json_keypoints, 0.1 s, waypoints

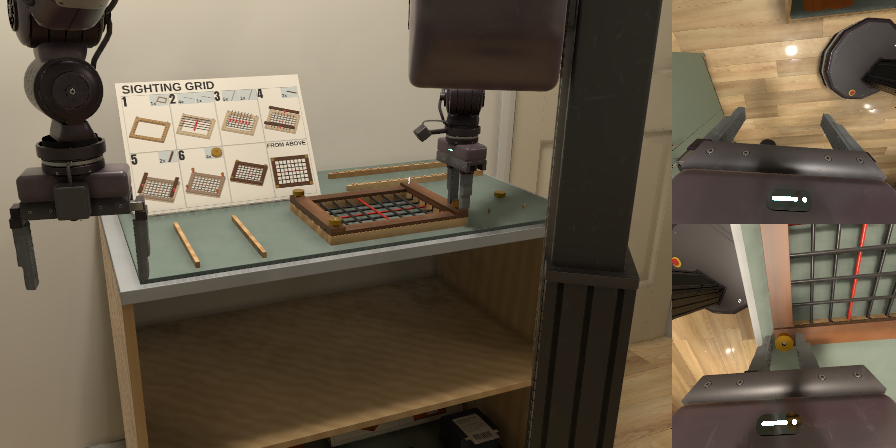R 104 -398 61, 0 0 -100, 62 -78 0, 32. L 450 329 161, 0 0 -100, -88 -47 0, 110. Base. Camera -15 939 463, 26 -91 -32, -96 -27 0
{"right": {"points": [104.0, -397.7, 180.8, 87.6, -377.8, 60.8, 120.0, -418.8, 60.9]}, "left": {"points": [449.8, 328.7, 281.5, 392.0, 298.5, 161.6, 507.1, 359.0, 161.4]}, "base": [0.0, 0.0, 0.000]}

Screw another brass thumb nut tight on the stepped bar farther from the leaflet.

{"right": {"points": [103.7, -397.7, 181.0, 79.5, -388.2, 60.9, 127.8, -408.4, 61.0]}, "left": {"points": [448.5, 328.1, 281.6, 391.9, 298.3, 161.1, 506.8, 359.1, 162.2]}, "base": [-0.2, -0.7, 0.000]}
